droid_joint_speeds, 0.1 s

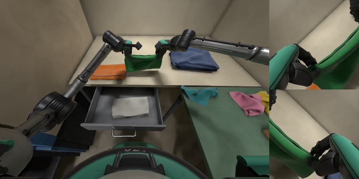R joints 94 49 -97 97 47 -43 55, 634 -154 1001, 27 6 -96, 93 22 28, 5, tips 17 39 123, 22 59 126, 5 59 126, -12 53 122, -27 54 109. L joints 51 16 -40 92 18 -70 29, 631 36 1000, 27 -7 -96, -93 23 -27, 3, tips 16 -41 123, 20 -59 126, 5 -58 125, -12 -52 122, -28 -54 109. Torso joints 288. Base. Head 0 49. Camera 113 0 1334, 60 0 -80, 0 -100 0

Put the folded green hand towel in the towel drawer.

[-0.03, 0.19, 0.06, 0.49, -0.22, -0.24, 0.26, 1.00, 0.000, 0.000, 0.000, 0.000, 0.000, 0.000, 0.000, 0.000, 0.000, 0.000, 0.000, 0.000, 0.000, 0.000, 0.000, -0.17, 0.19, 0.04, 0.46, 0.03, -0.32, 0.04, 1.00, 0.000, 0.000, 0.000, 0.000, 0.000, 0.000, 0.000, 0.000, 0.000, 0.000, 0.000, 0.000, 0.000, 0.000, 0.000, 0.000, 0.000, 0.000, 0.00, 0.00, 0.00]
